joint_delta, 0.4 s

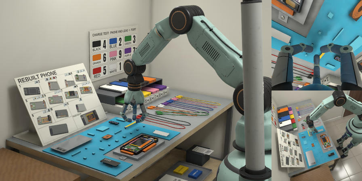R joints 12 40 89 2 45 -13, 536 -114 45, 0 0 -100, 100 0 0, 22, tips 0 -19 133, 16 9 133, -16 9 133. Torso joints 290. Base. Camera -320 1192 614, 53 -81 -26, -84 -55 1

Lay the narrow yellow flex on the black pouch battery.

R529569359500569474499t500501500i500500500m501500500
